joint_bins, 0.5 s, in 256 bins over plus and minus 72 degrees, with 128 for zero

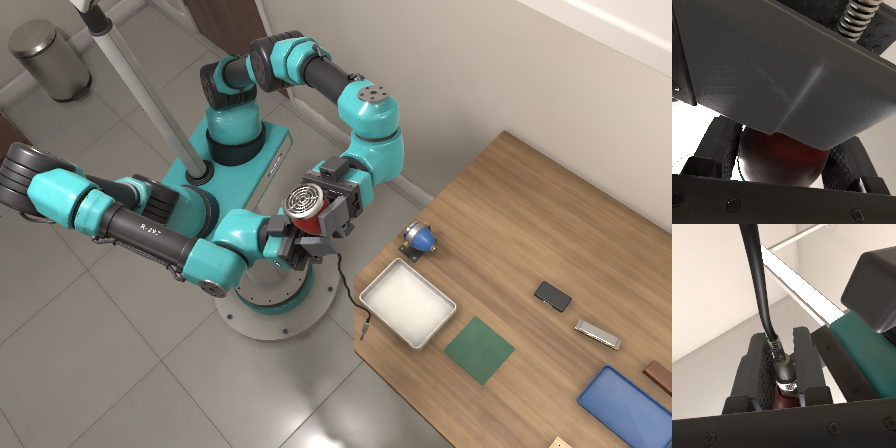R joints 5 8 102 148 42 9, 650 -272 595, 92 17 35, -17 99 -4, 18. L joints -34 52 32 87 65 -93, 629 -277 662, -15 -93 33, 97 -8 21, 60. Camera 952 -580 1396, -33 36 -87, 89 42 -16

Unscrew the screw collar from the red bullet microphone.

126 128 132 143 131 114 0 128 128 128 128 128 128 137
